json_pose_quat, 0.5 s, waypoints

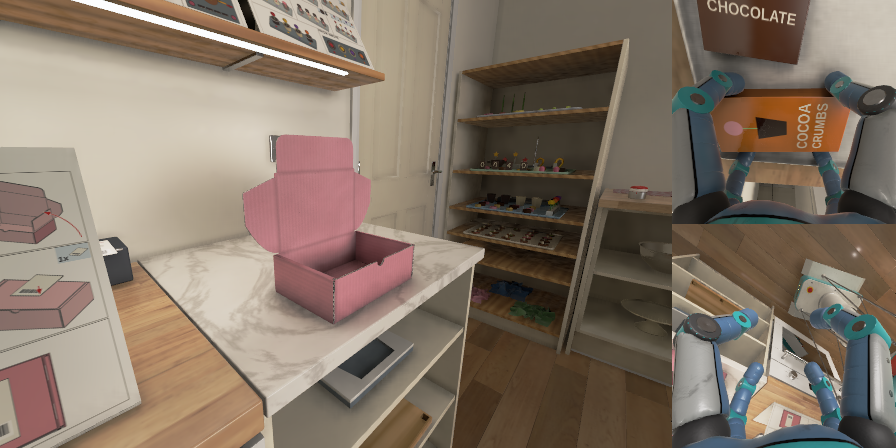R 411 -183 284, -1 0 -100, -88 48 1, 61, tips 0 -38 123, 38 0 123, 0 37 123, -37 0 123. L 72 825 16, -1 1 -100, 51 -86 -1, 89, tips 0 52 123, 50 0 123, 0 -51 123, -50 0 123. Base. Head 24 14. Camera 161 38 259, 89 40 -24, 41 -91 0
{"right": {"position": [0.411, -0.183, 0.284], "rotation": [0.003, 0.512, -0.859, -0.003], "gripper": 0.061, "thumb": [0.000, -0.038, 0.123], "index": [0.038, 0.000, 0.123], "middle": [0.000, 0.037, 0.123], "ring": [-0.037, 0.000, 0.123]}, "left": {"position": [0.072, 0.825, 0.016], "rotation": [0.007, -0.964, -0.265, 0.002], "gripper": 0.089, "thumb": [0.000, 0.052, 0.123], "index": [0.050, 0.000, 0.123], "middle": [0.000, -0.051, 0.123], "ring": [-0.050, 0.000, 0.123]}, "base": [0.000, 0.000, 0.000], "head": [0.420, 0.243]}

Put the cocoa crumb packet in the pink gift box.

{"right": {"gripper": 0.062, "thumb": [0.000, -0.037, 0.123], "ring": [-0.038, 0.000, 0.123]}, "left": {"position": [0.071, 0.825, 0.017], "gripper": 0.067, "thumb": [0.000, 0.040, 0.123], "index": [0.039, 0.000, 0.123], "middle": [0.000, -0.039, 0.123], "ring": [-0.038, 0.000, 0.123]}, "head": [0.418, 0.243]}
